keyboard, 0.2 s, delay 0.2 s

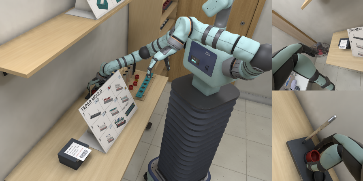R -250 1030 1308, 1 100 -2, -99 1 -11, 38, tips 13 14 105, 18 64 106, 2 64 106. L 117 515 801, 0 100 0, 86 0 51, 81, tips 13 10 103, 18 -89 104, 3 -90 105. Base. Camera 1067, 3 61 79, 100 -5 0

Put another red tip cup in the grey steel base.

R> r9 w1 z4 thumb 0 -1 0 middle 0 1 0
